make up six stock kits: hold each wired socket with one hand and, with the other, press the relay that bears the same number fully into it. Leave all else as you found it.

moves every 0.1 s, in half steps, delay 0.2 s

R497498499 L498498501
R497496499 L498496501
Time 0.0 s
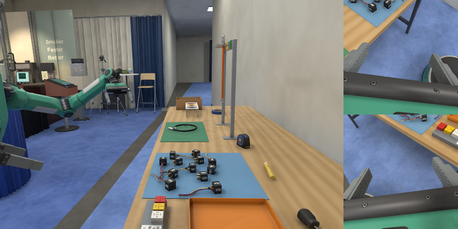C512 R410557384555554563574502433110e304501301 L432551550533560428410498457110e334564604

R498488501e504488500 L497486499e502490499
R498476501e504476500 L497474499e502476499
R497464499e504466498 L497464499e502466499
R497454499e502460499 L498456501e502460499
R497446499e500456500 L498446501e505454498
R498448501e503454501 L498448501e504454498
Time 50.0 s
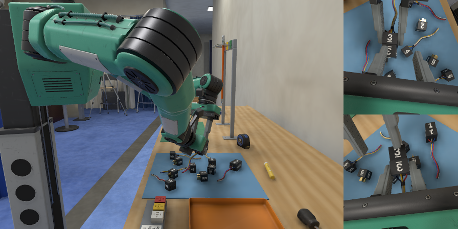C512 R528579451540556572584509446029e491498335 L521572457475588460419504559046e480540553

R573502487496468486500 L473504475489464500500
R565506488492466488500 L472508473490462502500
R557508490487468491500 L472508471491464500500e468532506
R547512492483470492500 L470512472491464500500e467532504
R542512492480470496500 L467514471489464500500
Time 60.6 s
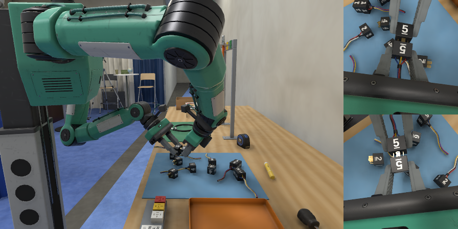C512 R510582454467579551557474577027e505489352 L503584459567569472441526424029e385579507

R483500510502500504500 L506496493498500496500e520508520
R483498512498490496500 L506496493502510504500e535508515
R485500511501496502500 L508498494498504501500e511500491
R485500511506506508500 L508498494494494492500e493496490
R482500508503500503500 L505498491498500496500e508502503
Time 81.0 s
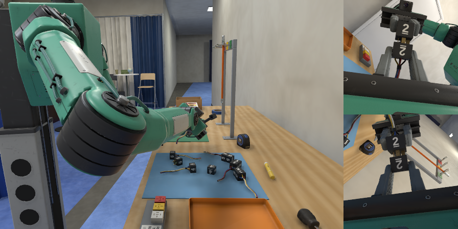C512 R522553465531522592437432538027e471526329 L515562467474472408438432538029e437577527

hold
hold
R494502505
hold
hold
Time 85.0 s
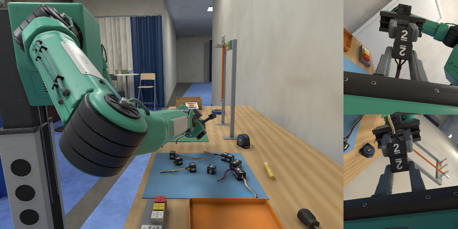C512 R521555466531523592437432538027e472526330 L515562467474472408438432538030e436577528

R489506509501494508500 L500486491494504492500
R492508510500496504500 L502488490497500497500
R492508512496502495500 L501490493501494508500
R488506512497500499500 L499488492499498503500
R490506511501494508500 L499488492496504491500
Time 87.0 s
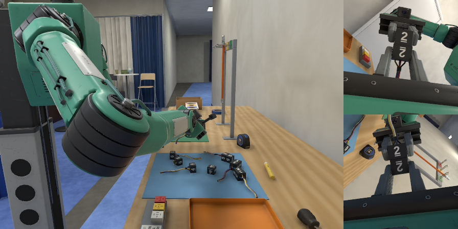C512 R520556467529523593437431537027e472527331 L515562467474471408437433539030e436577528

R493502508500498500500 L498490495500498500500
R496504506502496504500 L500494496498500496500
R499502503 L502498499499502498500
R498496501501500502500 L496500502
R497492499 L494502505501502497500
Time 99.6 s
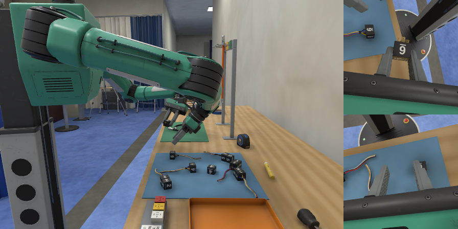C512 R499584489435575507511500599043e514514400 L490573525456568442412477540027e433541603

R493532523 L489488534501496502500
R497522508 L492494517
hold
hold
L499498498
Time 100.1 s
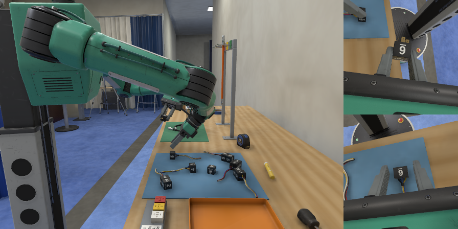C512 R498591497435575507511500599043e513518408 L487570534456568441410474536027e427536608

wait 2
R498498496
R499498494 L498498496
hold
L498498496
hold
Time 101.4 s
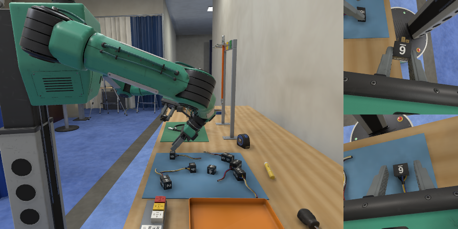C512 R498597496435575508512500599046e512521408 L487570534456568441411474536027e428536608

R499532498
R497518499
R499508498
hold
hold
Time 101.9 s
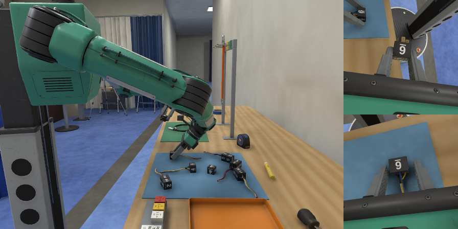C512 R499603496435575508512500599046e510525410 L487570534456568441411474536027e428536608

R498498496500500500460
R498498496500500500460
R497498499502500499464
hold
R497496499
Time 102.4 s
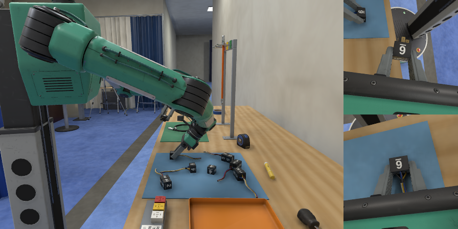C512 R499603495435576508512500599029e510525410 L487570534456568441411474536027e428536608

R497488499
R499474498
R501452497
R498432496498502501500 L498496496
R496428491499510503500
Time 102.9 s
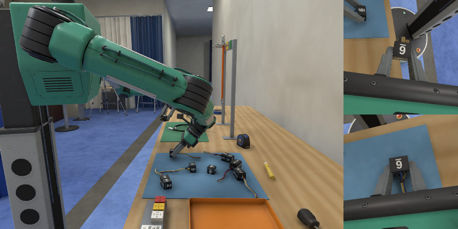C512 R499596495435576508512500599029e511522408 L487570534456568441411474536027e428536608

R495436485499520503500e514468459
R495456480498528505500
R495474480496534506500
R493486479496538506500
R492488477498538505500
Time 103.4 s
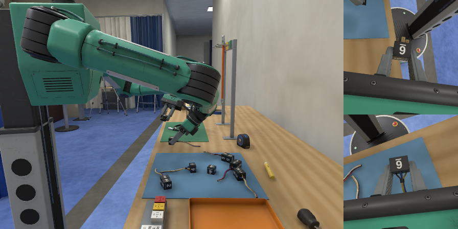C512 R498584492436574519531502595029e514515396 L487570534456568441411474536027e428536608

R491490475498536505500
R493492475498536505500
R493494475498538505500
R490494474496538506500 L498500496
R490494474496536506500 L503504481
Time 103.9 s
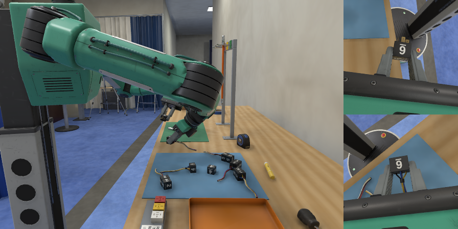C512 R496582486442572539561507579029e511515378 L487570534456568441411474536027e428536608

R490494474498536505500e485490447 L508510464
R492496473498536505500 L515518441
R492498473498538505500 L518522424
R490500474496538506500 L520524412
R490498474495536504500 L520526408
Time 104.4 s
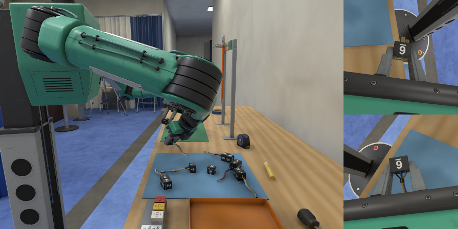C512 R494582480455570555584512554029e506512364 L490574523456568441411474537027e434542601

R491498475497536503500 L517526407
R492498477497536503500 L515526406
R490500478496536506500 L510524406
R490500478496536506500 L507520407
R489500481497538503500 L503516418
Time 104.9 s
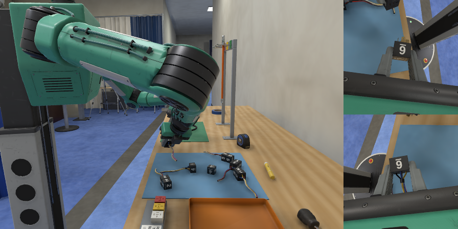C512 R492582473473570566596519519029e502508353 L495582495456568441411474537027e445551586

R491498484497538503500e488492479 L496510432
R490500487496536506500 L493504455
R490502492496536506500 L490500474
R490502493496538506500
R493500494498536505500 L497498497
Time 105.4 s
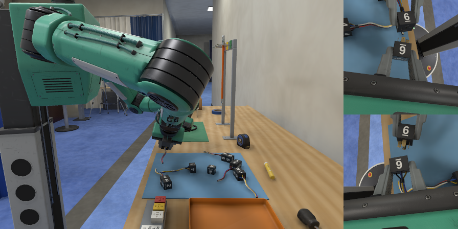C512 R490582470493572569596523486029e496510345 L494584482456568441411474537027e449556577

R497500497497532503500
R501500502497526503500
R504500509499516503500e493522508
R505500515e506508513
Re508504512
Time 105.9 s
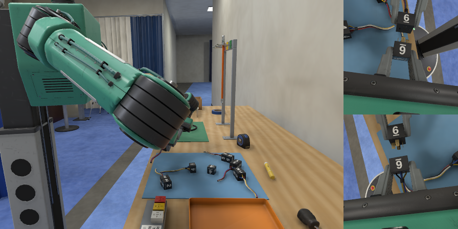C512 R490582470506573568590526464029e488522342 L494584482456568441411474536027e449556577

hold
R498498501
hold
hold
hold
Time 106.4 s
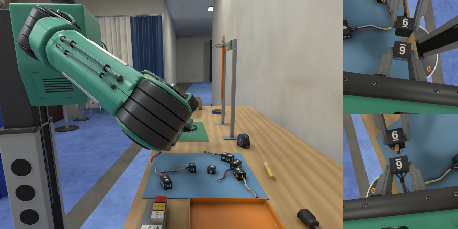C512 R491582471506573568590526464029e489523343 L494584482456568441411474537027e449556577

R496500502 L499500503
hold
R496500502
L496498502
hold
L498498501
L497500497
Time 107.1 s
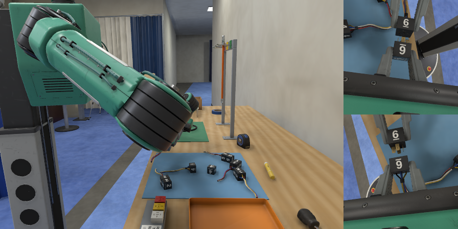C512 R490583471506573568590526464029e489523344 L494584482456568441411474537027e449556577

L495500494
L493502490499498498500
L493502490497498499500
R498498501 L492500493
L495498494
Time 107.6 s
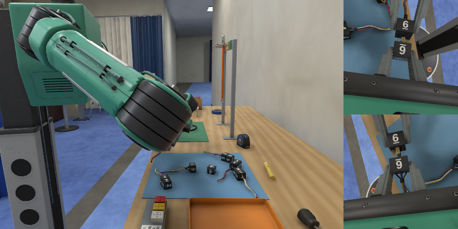C512 R490583471506573568590526464029e489523344 L493585480457568440410475536027e448557576

L495500494
L496500495
R499498503 L496498495
R500498504502502499500 L495498494
R500498504 L494498492
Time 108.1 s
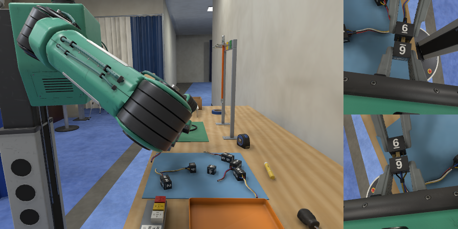C512 R490583471506573568590526464029e489523344 L493585479457568440410475536027e448557576

hold
hold
hold
R501496508499502498500 L492500493497498499500
L491498489
R502496510505496498500 L490498487495504502500
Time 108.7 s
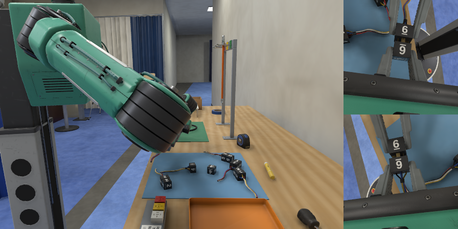C512 R490583471507573568589526463029e489524344 L492585479458568440410475536027e448558575

R505496511511492495500 L490500483491508504500
R505498511504502498500 L491500484496500502500
R503496512496510500500 L490498487504492498500
R501496513501502497500 L488498488500500500500
R503496512509492496500 L490500487490508502500
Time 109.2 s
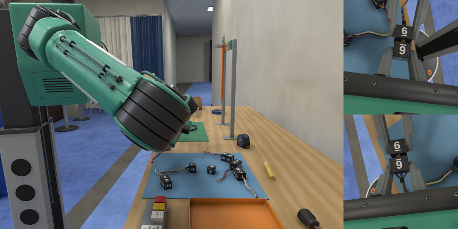C512 R491583471507573568589526462029e489524344 L492585478458568440410475535027e448558575

R505498511505498498500e507496506 L491500484495502502500
R503496512496508502500 L492498486504494498500
R503496512502502499500 L490498487500500500500
R503498512509494496500 L490500487491508504500
R503498512505498498500 L492500486495502502500
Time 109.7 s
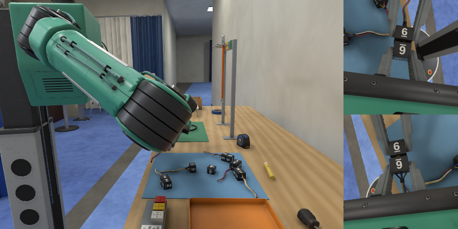C512 R490583471507573568589526463029e489523344 L492584478458568440410475536027e448558575

R503496512497508499500 L490498487502492499500
R501496513501502497500 L488498488498498501500
R503496512509494496500 L490500487490508502500
R504498509504498498500 L492500486496502500500
R504496509496508502500 L492498486504494498500
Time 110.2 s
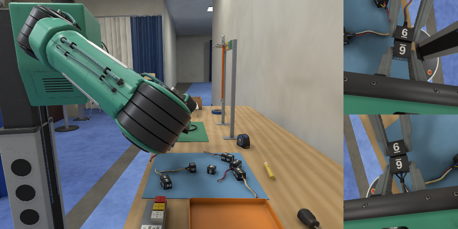C512 R490583471506572569590526465029e489523343 L492585478456566439411475538027e448558574

R501496513502502499500 L490498487498500501500
R503498512509494496500 L491500489491508504500
R503498512505498498500 L490500487496502502500
R502496510498508501500 L490498487504492498500
R503496512501502497500 L490498487498498501500
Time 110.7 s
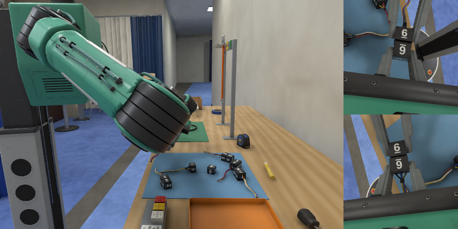C512 R491583471506572569590526465029e488524343 L492585477456566440411475538027e449558574

R503498512509492496500 L491500489490508502500
R503498512505498498500 L492500486496502500500
R502496510496508502500 L490498487504494498500
R500496511502502499500 L490498487498500501500
R503498512509494496500 L491500489491508504500
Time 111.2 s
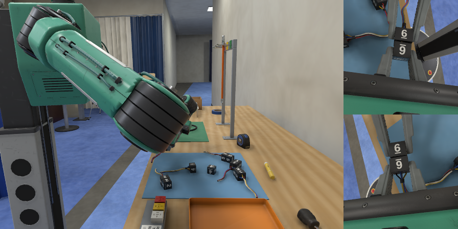C512 R491583471507573568589526463029e488524344 L492584477458568440410475536027e448558575

R502498510504498498500 L492500486496502502500
R502496510496508500500 L490498487504492498500
R501496513501502497500 L489498490498498501500
R503498512509494496500e505494502 L491500489490508502500
R504498509505498498500 L492500486496502502500
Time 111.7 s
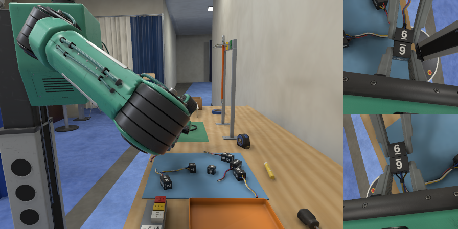C512 R490583471507574567589526462029e488525344 L492584477458568440410475535027e448558575

R502496510498508501500 L490498487504494498500
R502496510502502499500 L491498489498500501500
R502498510507494497500 L491500489490508502500
R504498509504498498500 L492500488496502502500
R502496510498506501500 L491500489504494498500
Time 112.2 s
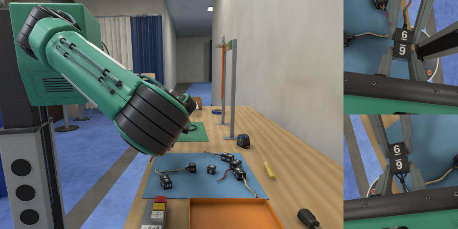C512 R490583471507572569590526464030e488524343 L492584477457567440410475537027e449558574

R500496511502502499500 L489498490500500500500
R502498510507494497500 L491500489492508501500
R504498509504498498500 L492500488496502500500
R502496510498506501500 L491500489502494499500
R500496511502502499500 L489498490498500501500
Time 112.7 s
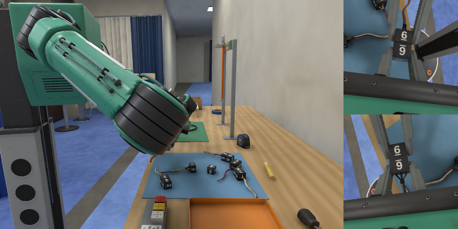C512 R491583471506572569590526465030e488524343 L492585476456567440411475537027e449558574

R502498510507494497500 L491500489493508503500
R504498509504500498500 L492500488498502501500
R501496508496508502500 L491498489504494498500
R500496509502502499500 L489498490497498499500
R502498510507492497500 L491500491492506501500
